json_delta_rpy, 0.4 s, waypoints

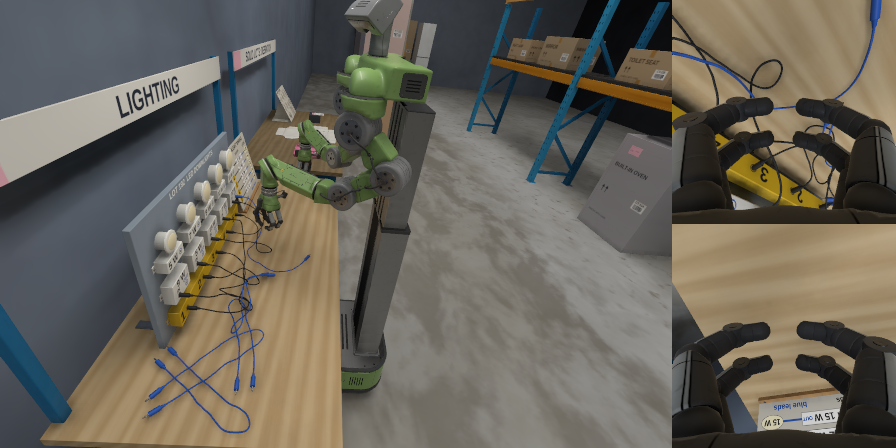R 271 -485 918, 0 0 -100, 18 98 0, 22, tips 18 -19 131, 18 19 131, -18 19 131, -18 -20 131. L 376 54 921, 5 4 -100, -73 68 -1, 19, tips 18 17 131, 18 -17 131, -18 -17 131, -18 17 130. Base. Camera 180 1116 1636, -6 -84 -54, -100 1 10

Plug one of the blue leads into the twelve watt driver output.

{"right": {"position": {"x": 0.0, "y": 0.3, "z": 0.2}, "rotation": {"roll": -0.1, "pitch": 0.0, "yaw": 0.0}, "thumb": {"thumb_x": 0.0, "thumb_y": -0.3, "thumb_z": -0.2}, "index": {"index_x": 0.0, "index_y": 0.2, "index_z": 0.0}, "middle": {"middle_x": 0.0, "middle_y": 0.6, "middle_z": -0.1}, "ring": {"ring_x": 0.0, "ring_y": 0.1, "ring_z": 0.2}}, "left": {"position": {"x": 9.9, "y": 150.9, "z": -23.1}, "rotation": {"roll": -1.2, "pitch": 1.4, "yaw": 28.3}, "thumb": {"thumb_x": 0.2, "thumb_y": -0.1, "thumb_z": 0.3}, "index": {"index_x": 0.0, "index_y": -0.2, "index_z": -0.1}, "middle": {"middle_x": 0.0, "middle_y": -0.2, "middle_z": -0.2}, "ring": {"ring_x": 0.0, "ring_y": 0.5, "ring_z": 0.2}}}
